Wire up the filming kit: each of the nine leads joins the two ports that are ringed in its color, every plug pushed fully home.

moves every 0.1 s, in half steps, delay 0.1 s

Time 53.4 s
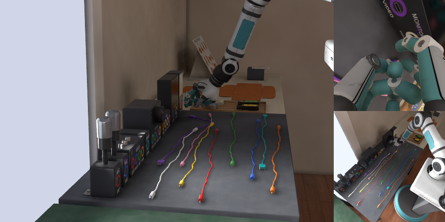C512 R529608789444577530524480595025t500514625i528491646m517523646r516490604l522508580e601472733

hold
R500498500
Rt500502500i507497500m505507500r494496508
Rt500479515r493499511
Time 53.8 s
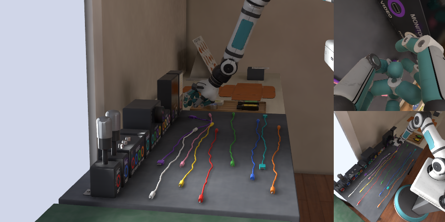C512 R528608789444577531525480595025t500514624i528491646m517523646r516490604l522508580e601472732

Rt500481510r493499510
Rt500481508r494501510
Rt500483506r497501508
Ri501500500r498502507
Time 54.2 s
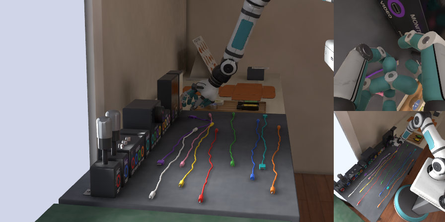C512 R528608789444577531525480595024t500489639i534488647m522530647r508489620l520507591e601472732

Rt500490505r499502507
Rt500491506r499502507
Rr498503507
hold
